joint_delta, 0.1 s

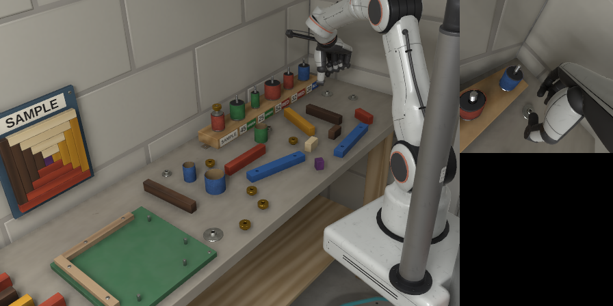R joints 20 26 91 -50 47 54, 685 -300 51, 1 0 -100, 48 -88 0, 26, tips 23 33 155, 24 100 156, 9 62 105, -14 57 94, -30 56 84. Torso joints 410. Base. Camera -517 894 832, 71 -46 -54, -57 -82 -5

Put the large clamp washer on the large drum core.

R501503503496497509501t500499499i500501500m500500500r500500501l500500500
